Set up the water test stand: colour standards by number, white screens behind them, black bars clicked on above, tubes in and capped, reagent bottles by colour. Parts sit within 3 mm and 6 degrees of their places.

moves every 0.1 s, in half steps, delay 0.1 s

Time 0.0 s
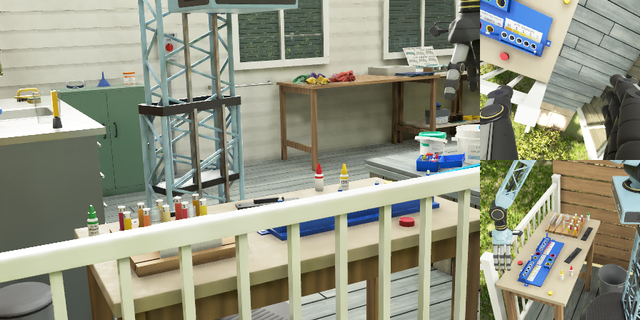C512 R639535593501600500574499568152t500408676i530590678m500590678r470590678e584373636

hold
Ri500503499r500503499
Ri500513494r500513494
Ri500520490r500520490
Ri500528483r500528483
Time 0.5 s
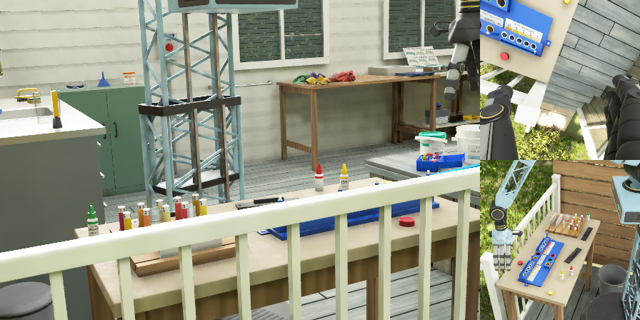C512 R639535593501600500574499568152t500408676i530597675m500590678r470597675e584373636

Ri500522485r500522485
Ri500512491r500512491
Ri500506494r500506494
hold
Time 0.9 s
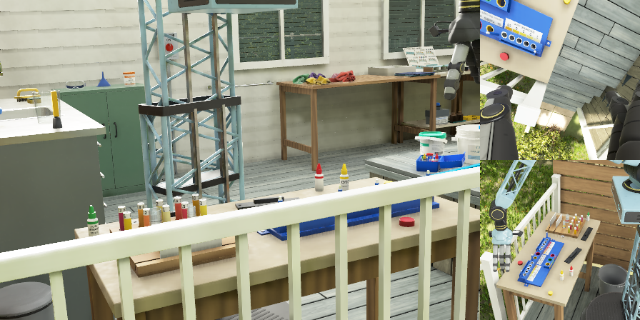C512 R639535593501600500574499568152t500407676i530622660m500590678r470622660e584373636

hold
R485502498500502500500t500504500m500497500
R464504494500504500500t500507500m500493500
R435508488500508500500t500510500m500490500
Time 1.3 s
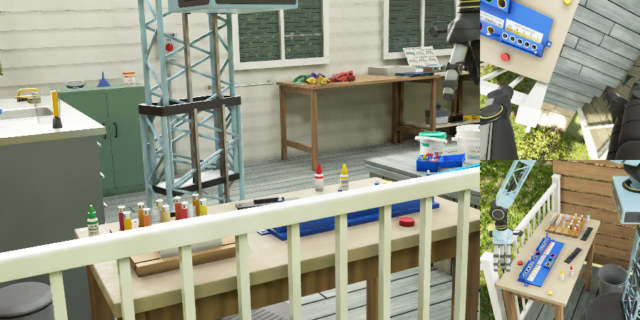C512 R637536593501600500574500567152t500410676i530619662m500588678r470619662e584373636

R407510482501510498500t500510500m500490500
R389514478501514498500t500510499m500490499
R381516475501516498500t500508499m500490499
R380516477503518499500t500507500m500489500
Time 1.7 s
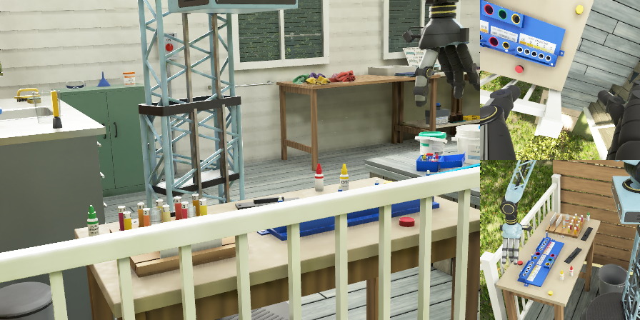C512 R617538589502600500580499561130t500422676i530619662m500575678r470619662e577368629

R382514478503520499500t500506500m500489500
R380516477502522501500t500507500m500489500e451488450
R380516477500524500500t500507500m500489500e447490448
R382516478501524498500t500508499m500489500e440492441
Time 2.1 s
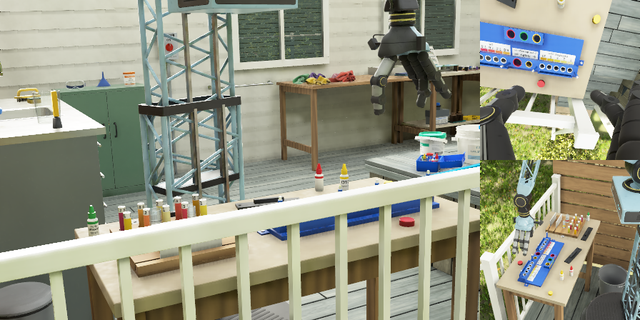C512 R593542584502600501588498548109t500429676i530619662m500561678r470619662e566365618

R382516478501526498500t500508499m500488500e430494435
R380516477501526498500t500509500m500488500e424498433
R380516477501526498500t500509500m500488500e416500434
R380514477501526498500t500509500m500488500e411504435
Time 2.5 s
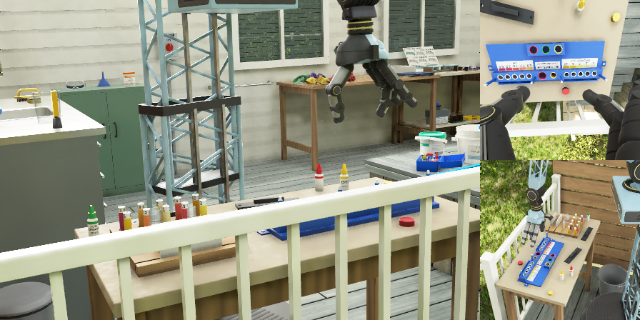C512 R568545579504600500595496531086t500438676i530619662m500548678r470619662e552364605

R383516476501528498500t500509500m500488500e404506435
R381516475501528498500t500509500m500488500e398508436
R382516478501528498500t500510500m500488500e393510440
R380516477501530498500t500511500m500488500e387512446
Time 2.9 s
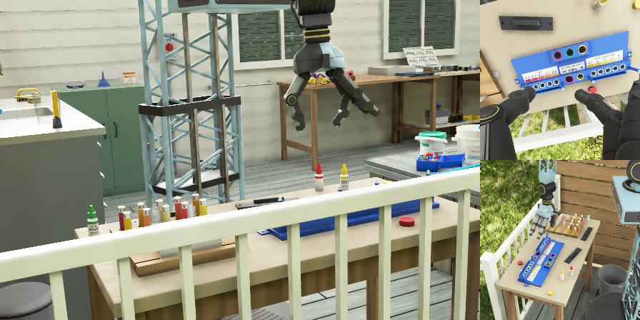C512 R543548574505600500599495511063t500448676i530619662m500534678r470619662e532365591

R382516478501530498500t500512500m500495500
R382516478501528498500t500512500m500495500
R380516477500528500500t500512500
R382516478498528499500t500512500
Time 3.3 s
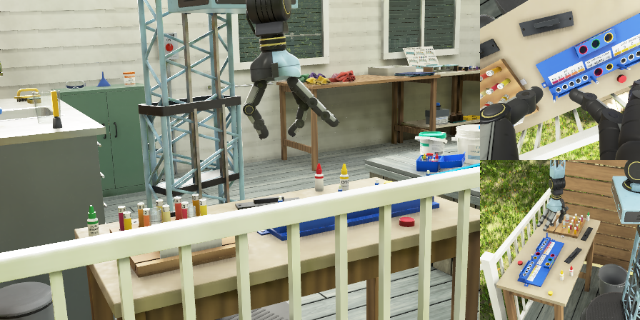C512 R518552570506600500599494490041t500461676i530619662m500525678r470619662e507367581

R382514478499528497500t500512500
R380514477499528497500t500505499i500505496m500491498r500505496
R380516477499528497500t500515495i500502498m500474490r500502498
R383518476498526499500t500502500i500505495m500501500r500505495
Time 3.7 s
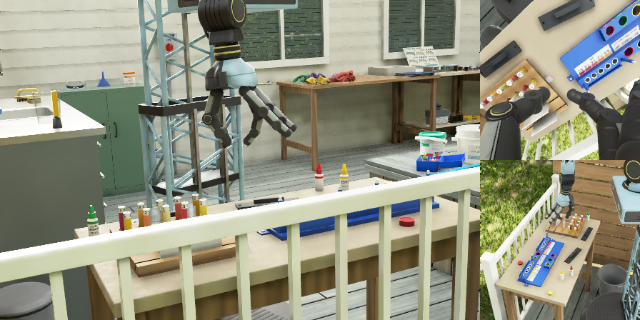C512 R493555565508600498595492470024t500472676i530620661m500519677r470620661e481371577

R382516478500526500500t500501501i500505496r500505496
R382516478500524500500i500505496r500503497
R383516476498524499500t500499501i500505496r500503497
R382516478498522499500i500504496r500505496
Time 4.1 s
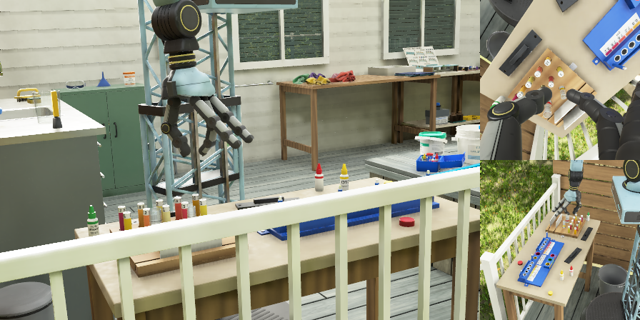C512 R469558560508600496588491454024t500474676i530622659m500522678r470620661e460374578

R380516477498522499500i500502498r500505496e412520520
R382522478500520500500i500502498e416528518
R384528477500518500500i500503497r500504496e419536516
R397542480498516499500r500502498e428548509
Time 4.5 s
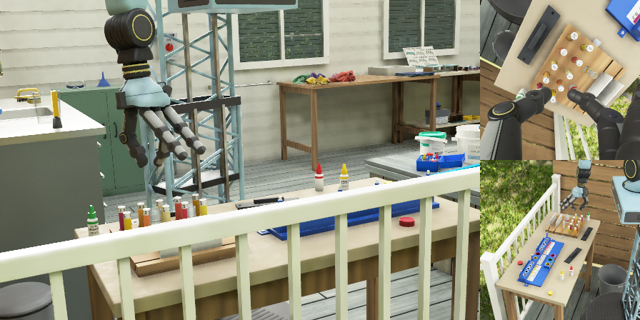C512 R444563555508600495580490441025t500474676i530622659m500523678r470623659e441379581

R417562486498514499500e437564503
R447566490497510501500
R477558495499506502500i500504496
R497538498
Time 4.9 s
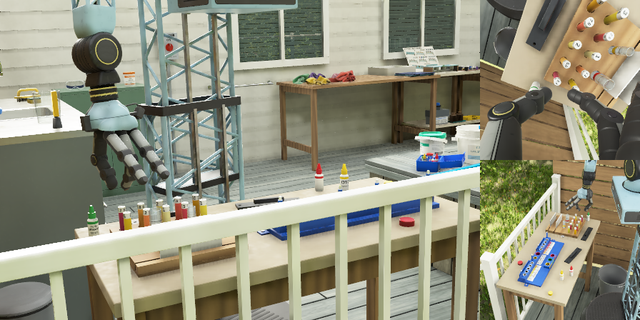C512 R428575552508599494574489434025t500474676i530622659m500523678r470624657e428391582

hold
hold
R500498500
hold
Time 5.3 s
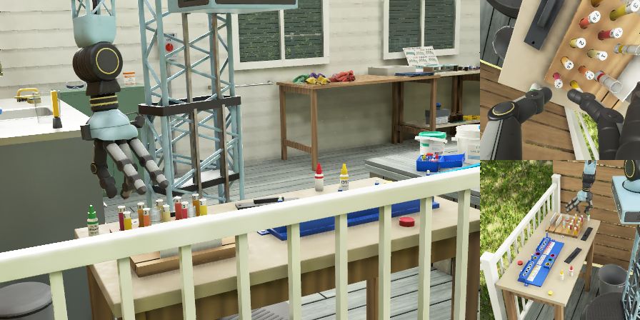C512 R428578552508599493574490434025t500474676i530622659m500523678r470624657e427396581

R500514500
R500534500
R502546501
R503544499
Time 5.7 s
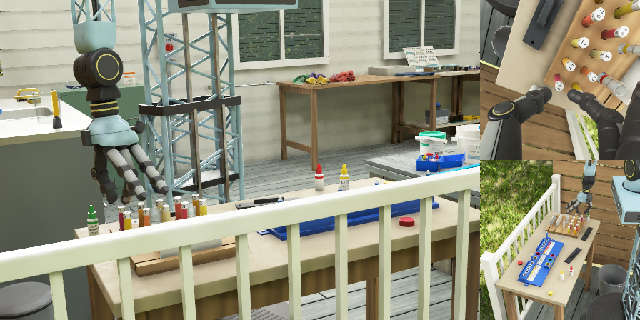C512 R428582552508599493574490434025t500474676i530622659m500523678r470624657e426399580

R501530498
R500514500
hold
hold
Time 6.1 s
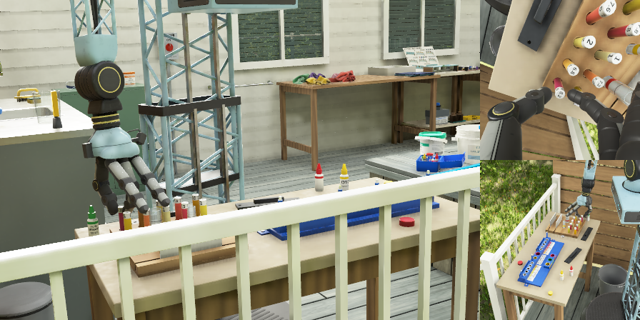C512 R429588552508599493574490434025t500474676i530622659m500523678r470624657e426406579

Rt500502500i500503498m500499500
R501502503t500505500m500496500
hold
Rt500505500m500496500
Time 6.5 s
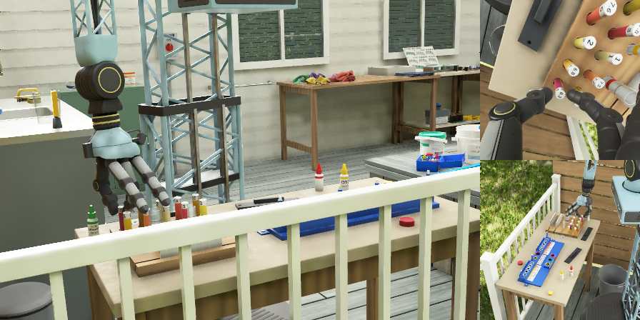C512 R429588552508599493574490434021t500477676i530624658m500521678r470624657e425406579

Rt500505500m500496500
R500496500t500505500m500496500
R500474500t500505500m500496500
R500450500t500502499m500497499
